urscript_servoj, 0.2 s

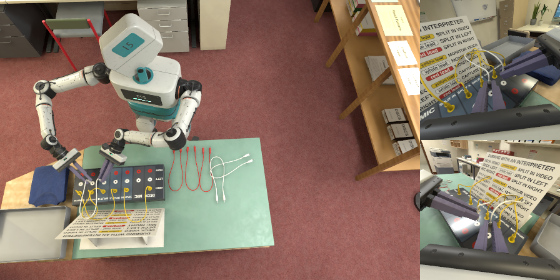R joints 77 65 -79 96 -57 39 -46, 581 -184 113, 45 74 -50, 85 -53 0, 11. L joints 105 2 -111 102 -144 66 104, 557 -121 111, 81 -30 -50, -34 -94 0, 11. Torso joints 356. Base. Camera 779 458 1507, -37 -6 -93, -21 98 2
servoj([1.3355, 1.1301, -1.3830, 1.6839, -0.9899, 0.6784, -0.8106]) # right
rq_move(233) # right
servoj([1.8325, 0.0376, -1.9395, 1.7832, -2.5202, 1.1583, 1.8082]) # left
rq_move(234) # left
set_torso([0.356])
set_base([0.000, 0.000, 0.0000])

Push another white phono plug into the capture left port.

servoj([1.3214, 1.1313, -1.3772, 1.6820, -0.9768, 0.6702, -0.8287]) # right
rq_move(255) # right
servoj([1.8283, 0.0366, -1.9421, 1.7820, -2.5252, 1.1582, 1.8106]) # left
rq_move(255) # left
